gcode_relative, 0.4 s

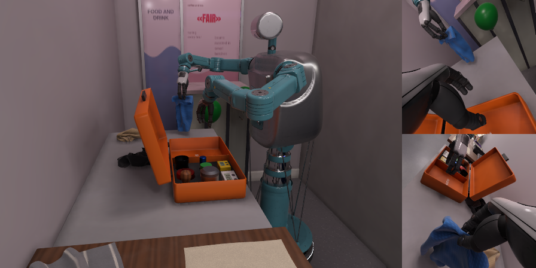R 487 -215 1016, 0 1 -100, 37 93 1, 2, tips 16 34 125, 22 50 126, 4 52 125. L 410 91 958, 1 0 -100, -34 94 -1, 55, tips 15 -12 125, 21 -82 126, 4 -82 126. Base. Camera 621 1407 1340, -13 -94 -31, -99 14 0

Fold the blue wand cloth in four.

T1 G91 G1 X-5.4 Y-23.7 Z-20.9 A0.0 B0.0 C15.3 S0.0
T2 G91 G1 X-3.1 Y28.7 Z3.8 A0.0 B0.0 C0.0 S54.5
